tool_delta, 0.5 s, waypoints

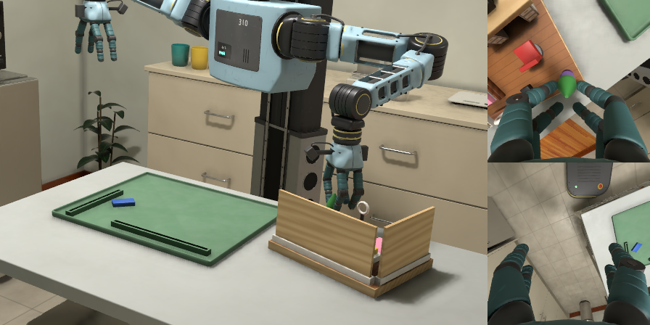R -373 282 1751, 0 100 0, 63 0 -78, 112, tips 19 -66 131, 19 66 131, -19 66 131, -19 -66 131. L 242 505 1341, 2 100 0, -25 1 97, 25, tips 19 18 131, 19 -23 132, -19 -16 131, -19 14 131. Base. Camera 577, 2 31 95, 100 -6 0

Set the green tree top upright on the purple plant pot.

R499500500500500500500 L500500506500500500496t500498499i500502500m500501500r500500500 B500500500
